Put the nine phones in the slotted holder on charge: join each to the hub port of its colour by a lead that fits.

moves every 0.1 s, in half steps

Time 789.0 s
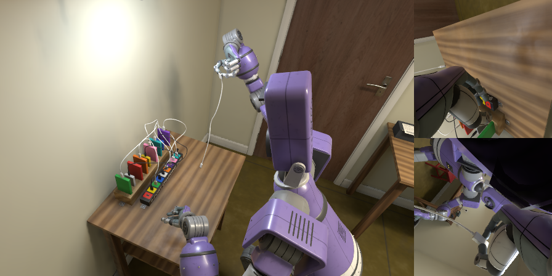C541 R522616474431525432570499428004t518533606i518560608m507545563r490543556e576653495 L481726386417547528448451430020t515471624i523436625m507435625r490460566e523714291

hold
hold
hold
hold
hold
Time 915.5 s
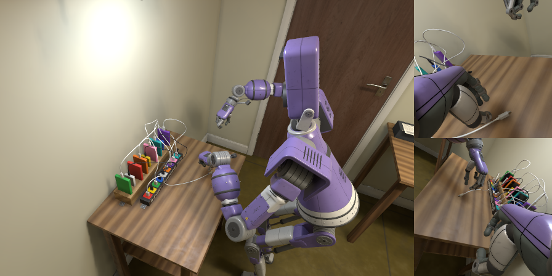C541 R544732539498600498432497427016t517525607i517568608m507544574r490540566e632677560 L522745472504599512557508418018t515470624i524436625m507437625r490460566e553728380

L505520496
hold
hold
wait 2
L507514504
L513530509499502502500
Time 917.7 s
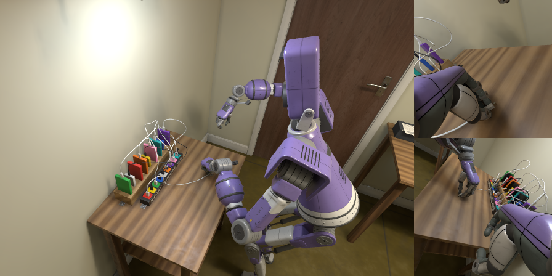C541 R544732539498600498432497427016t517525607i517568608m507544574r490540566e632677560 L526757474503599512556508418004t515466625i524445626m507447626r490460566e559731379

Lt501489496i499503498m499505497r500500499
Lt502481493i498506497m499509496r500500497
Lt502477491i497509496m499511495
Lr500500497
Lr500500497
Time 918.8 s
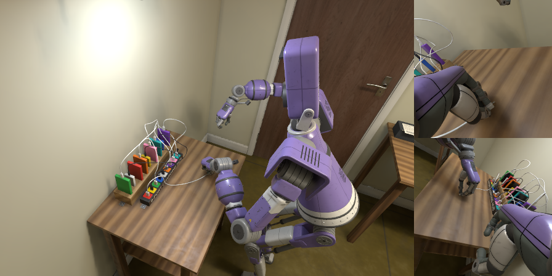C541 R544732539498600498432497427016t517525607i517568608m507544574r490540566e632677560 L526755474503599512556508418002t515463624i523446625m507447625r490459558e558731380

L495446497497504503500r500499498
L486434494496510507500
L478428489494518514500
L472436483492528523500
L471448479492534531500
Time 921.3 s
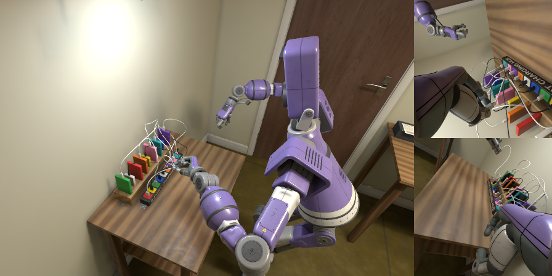C541 R544732539498600498432497427016t517525607i517568608m507544574r490540566e632677560 L485705435413535534460488409002t515463624i523446625m506447625r490457556e548678331

Lt500480492
L498500501
L480498503502500501500
L457498504503500503500
L433498506504502507500
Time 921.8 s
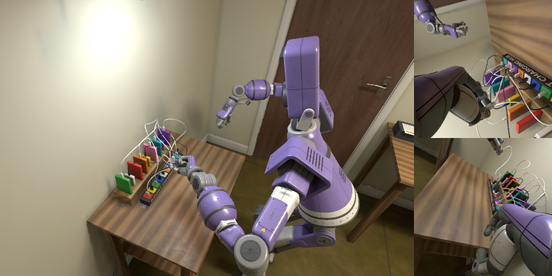C541 R544732539498600498432497427016t517525607i517568608m507544574r490540566e632677560 L481705435412534534460489409002t514463624i523446625m506447625r490457556e547680332

L419496508504502507500
L410496513504500507500
L412496519502500508500
L422500526
L430498530
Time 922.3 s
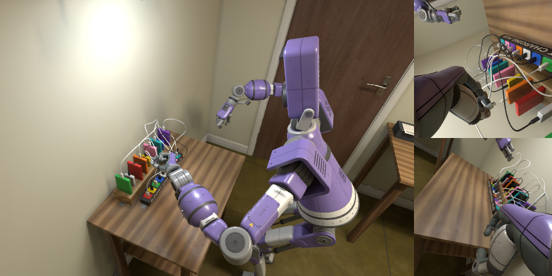C541 R544732539498600498432497427016t517525607i517568608m507544574r490540566e632677560 L460704439411528536460489409002t514463624i523446625m506447625r490457556e537686342

L434500533
L434500533
L435502535
L438502532
L448512529
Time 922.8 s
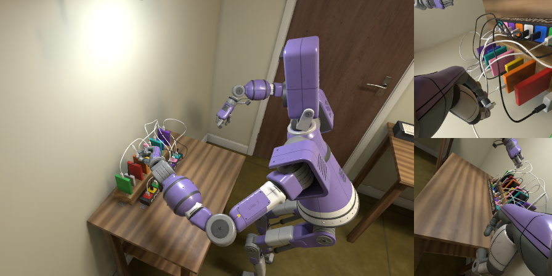C541 R544732539498600498432497427016t517525607i517568608m507544574r490540566e632677560 L443704448411528536459489409002t514463624i523446625m506447625r490457556e527692358

L461524523
L478532517
L491534511
L498536507
L499534504
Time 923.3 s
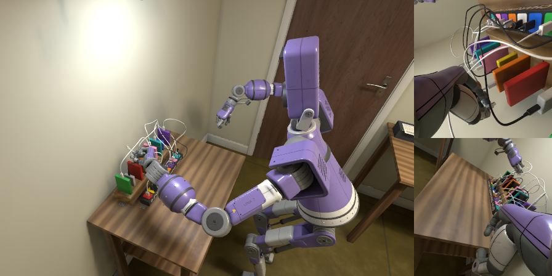C541 R544732539498600498432497427016t517525607i517568608m507544574r490540566e632677560 L437711452411528536460489409002t514463624i523446625m506447625r490457556e526696366

L499522502e501506504
Lt503479492m500510495
hold
hold
L498504499501504496500
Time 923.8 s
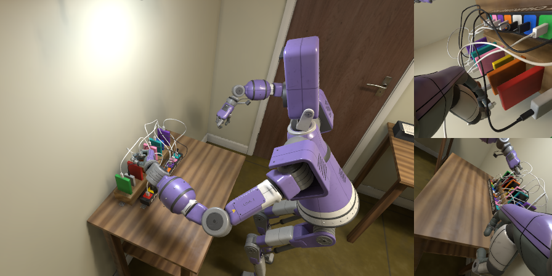C541 R544732539498600498432497427016t517525607i517568608m507544574r490540566e632677560 L437714452411528536460489409002t515463624i523446625m507447625r490457556e526697367

L497506497502508493500
L499508498500508494500
L500508500
L500510500500500500500
L498510501
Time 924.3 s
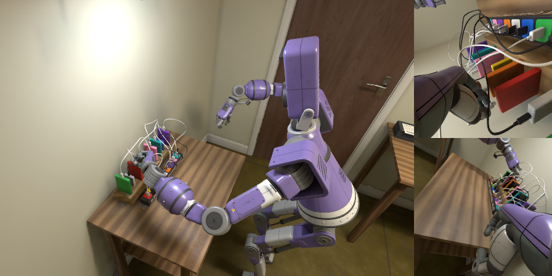C541 R544732539498600498432497427016t517525607i517568608m507544574r490540566e632677560 L437716452414531540456491411002t515463624i523446625m507447625r490457556e526698368

hold
L496504501
L498506501504500507500
L500506500506500515500
L504510499509500524500
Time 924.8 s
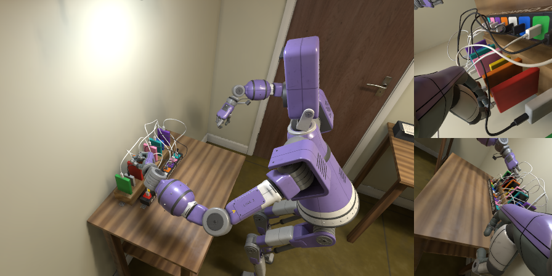C541 R544732539498600498432497427016t517525607i517568608m507544574r490540566e632677560 L437717452412525540456491411002t515463624i523446625m507447626r490457556e527701369

L505512496511500526500
L505510496507500519500
hold
hold
hold
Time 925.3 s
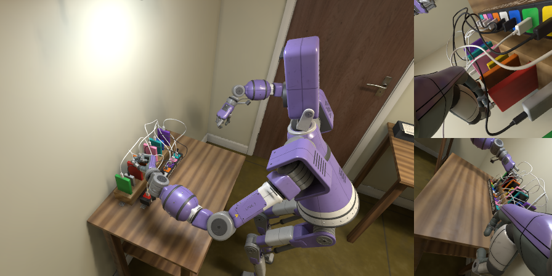C541 R544732539498600498432497427016t517525607i517568608m507544574r490540566e632677560 L437718452410512541457490410002t515463624i523446625m507447626r490457556e531707370

L498504501t504469486i498514494m498515491
L496506501t505464481i497517492m497517489
L498504499503502497500m498518489
L499504496507502496500
L500508494509504495500t505464481
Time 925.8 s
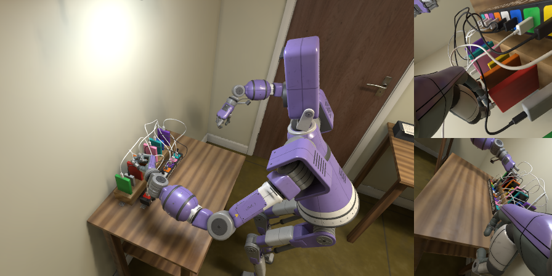C541 R544732539498600498432497427016t517525607i517568608m507544574r490540566e632677560 L437718452410512542457492410001t515462624i524447625m507447626r490457556e531708371

L499510496509504495500
L499512498509504495500
L498514499509504493500
hold
hold
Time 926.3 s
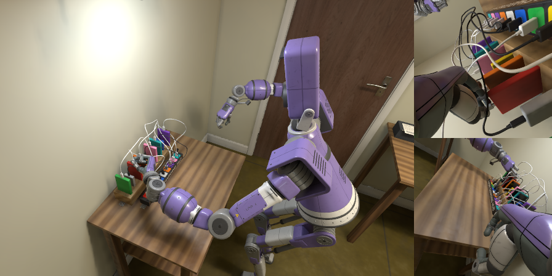C541 R544732539498600498432497427016t517525607i517568608m507544574r490540566e632677560 L437718451412511546453501412000t513462624i524447625m507446626r490457556e532710374

L499512498499500498500
hold
Lt507460477i495519491m497522487
L499514498501500498500t508457475i494520490m497523486
L501514496503500495500t508457473i495521489
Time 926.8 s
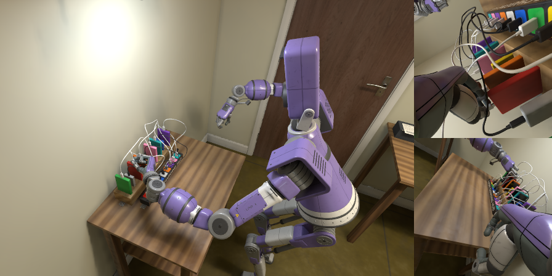C541 R544732539498600498432497427016t517525607i517568608m507544574r490540566e632677560 L437718451412511547453502412000t513462624i523447625m506446626r490457556e532710374

L498516494505500495500t509456474m498524485
L498520494505498495500t509456473
L496522495505498495500
L496524495503500495500
L496524493501500496500
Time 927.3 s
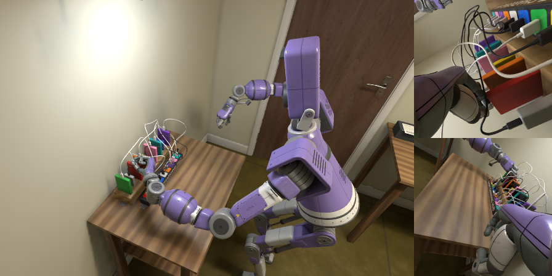C541 R544732539498600498432497427016t517525607i517568608m507544574r490540566e632677560 L437719451412511547454508412000t512462624i523447625m506446626r490457556e533712375

hold
L496522493
hold
hold
L495518497
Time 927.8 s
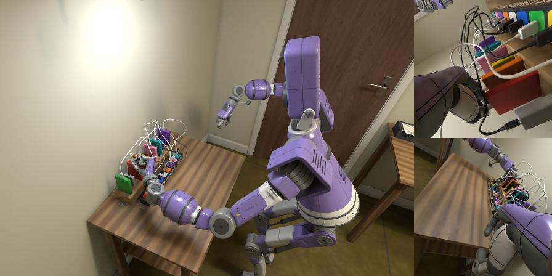C541 R544732539498600498432497427016t517525607i517568608m507544574r490540566e632677560 L437719450412511547454508412000t513461624i523446625m506446626r490457556e533712375

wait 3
L497520497
hold
Lt509458475
L497512497t507467483i497516492m499517489r500501502
L497506497t504489496i500503498m500503496r500501505e495490491
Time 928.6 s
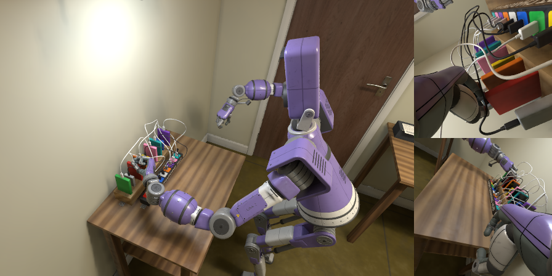C541 R544732539498600498432497427016t517525607i517568608m507544574r490540566e632677560 L437720450412511547454508412001t513461624i520446625m506446626r490458557e533712375

L495500497t502505500i502493500m500493499r500504507e495490489
L497496497t503508501i503493500m500493500r500502507e496492493
Lt502509501i502494500m500494500r500501505
Lt501507501r500499503
L509498495t501504500i500499500m500499500
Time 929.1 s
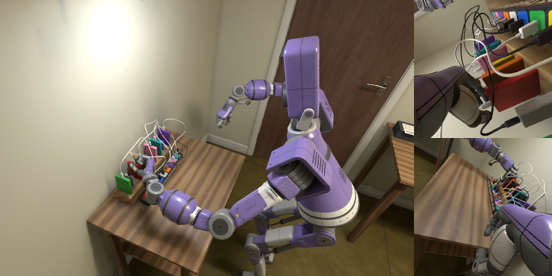C541 R544732539498600498432497427016t517525607i517568608m507544574r490540566e632677560 L437719450412512547454508412018t515470624i524437625m506437625r490460565e533710374

L518496491i500501500m500501500r500500501
L524492483t500499500
L523486479
L520470474t499498500
L517460470
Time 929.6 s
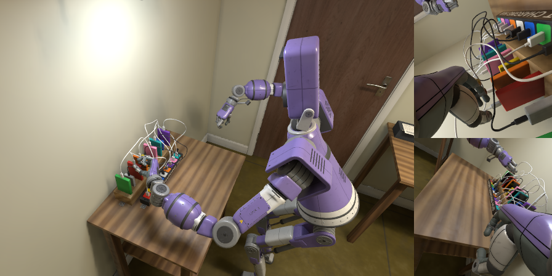C541 R544732539498600498432497427016t517525607i517568608m507544574r490540566e632677560 L442714445412512546454508411016t515469624i524438625m506438625r490460566e536710366

L515460471
L512468476
L506480486
hold
hold
hold
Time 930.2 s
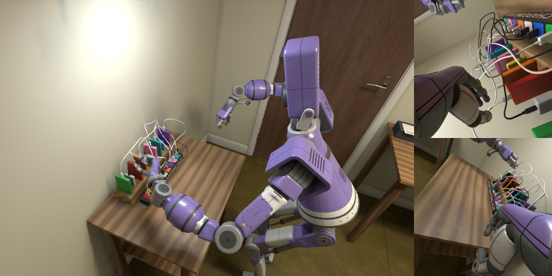C541 R544732539498600498432497427016t517525607i517568608m507544574r490540566e632677560 L444709441412512547454508412015t515469624i524438625m506438625r490460566e537707360

L517498487t500506500i500493500m500493500
L537494475t500512500i500488500m500488500e525492456
L558488461i500489500m500489500e539484433
L570486453
L579488447
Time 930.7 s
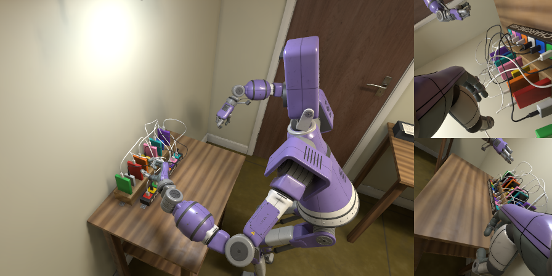C541 R544732539498600498432497427016t517525607i517568608m507544574r490540566e632677560 L457706432412512546454508411039t515480624i524426625m506426625r490460566e545705348

L580492446
L588496442
L596500436e603500444
L596502436e614518464
L590504437
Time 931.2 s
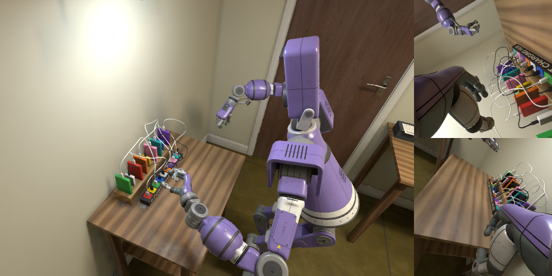C541 R544732539498600498432497427016t517525607i517568608m507544574r490540566e632677560 L480706417412512547454508412040t515481624i524426625m506426625r490460566e568703333

L571504449
L553504460
L527502478
hold
L499500498
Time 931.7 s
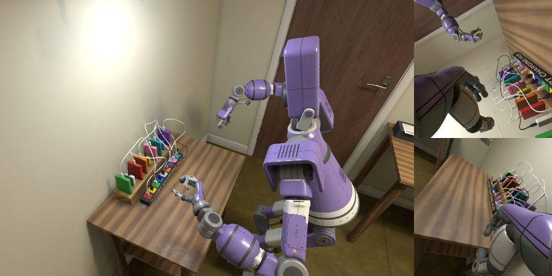C541 R544732539498600498432497427016t517525607i517568608m507544574r490540566e632677560 L490706411412512547454508412040t515481624i524426625m506426625r490460566e583706331

hold
hold
hold
hold
hold
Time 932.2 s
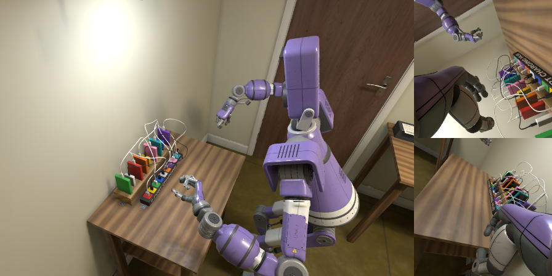C541 R544732539498600498432497427016t517525607i517568608m507544574r490540566e632677560 L490706411412512547454508412040t515481624i524426625m506426625r490460566e583706331

hold
hold
hold
hold
hold
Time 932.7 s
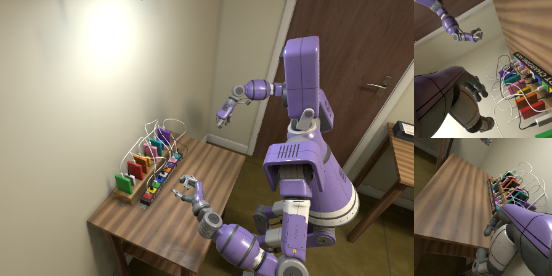C541 R544732539498600498432497427016t517525607i517568608m507544574r490540566e632677560 L490706411412512547454508412040t515481624i524426625m506426625r490460566e583706331

done
